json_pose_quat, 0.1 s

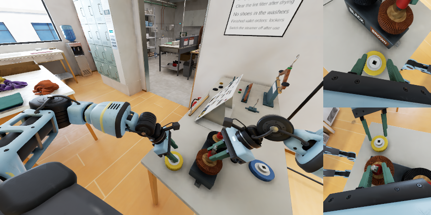R 484 -54 927, -15 55 -82, 96 26 1, 26. L 467 88 865, 17 -54 -82, -95 -30 0, 55. Base. Camera 194 35 1323, 73 32 -60, 40 -92 0
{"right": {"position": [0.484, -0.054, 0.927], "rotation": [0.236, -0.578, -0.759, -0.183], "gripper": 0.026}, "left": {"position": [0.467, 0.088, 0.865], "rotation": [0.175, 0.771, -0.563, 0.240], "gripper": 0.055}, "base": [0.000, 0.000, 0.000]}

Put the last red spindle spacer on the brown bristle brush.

{"right": {"position": [0.484, -0.054, 0.917], "rotation": [0.236, -0.578, -0.759, -0.184], "gripper": 0.015}, "left": {"position": [0.467, 0.088, 0.864]}}
